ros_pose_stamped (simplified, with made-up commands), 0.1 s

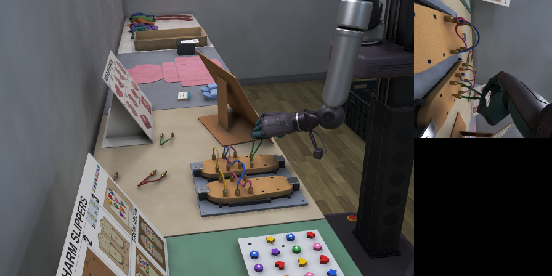R 477 234 122, 36 -75 -56, 93 26 25, 0, tips 17 39 106, 19 50 107, 7 45 63, -10 43 56, -22 42 51. Base. Camera 758 1440 689, -9 -90 -42, -99 12 -4
pose: {position: {x: 0.4772, y: 0.2337, z: 0.1216}, orientation: {x: 0.579, y: 0.665, z: -0.189, w: 0.432}}
gripper: {position: 0.0000}
thumb: {thumb_x: 0.0175, thumb_y: 0.0388, thumb_z: 0.1061}
index: {index_x: 0.0195, index_y: 0.0503, index_z: 0.1074}
middle: {middle_x: 0.0067, middle_y: 0.0446, middle_z: 0.0628}
ring: {ring_x: -0.0102, ring_y: 0.0432, ring_z: 0.0560}
little: {little_x: -0.0221, little_y: 0.0422, little_z: 0.0509}
base: {forward: 0.0000, left: 0.0000, turn_left: 0.000}

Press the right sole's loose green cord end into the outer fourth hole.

pose: {position: {x: 0.4758, y: 0.2317, z: 0.1220}, orientation: {x: 0.565, y: 0.673, z: -0.280, w: 0.387}}
thumb: {thumb_x: 0.0196, thumb_y: 0.0556, thumb_z: 0.0953}
index: {index_x: 0.0228, index_y: 0.0349, index_z: 0.0962}
middle: {middle_x: 0.0067, middle_y: 0.0439, middle_z: 0.0633}
ring: {ring_x: -0.0107, ring_y: 0.0428, ring_z: 0.0555}
little: {little_x: -0.0217, little_y: 0.0422, little_z: 0.0508}
base: {forward: 0.0001, left: 0.0000, turn_left: 0.000}
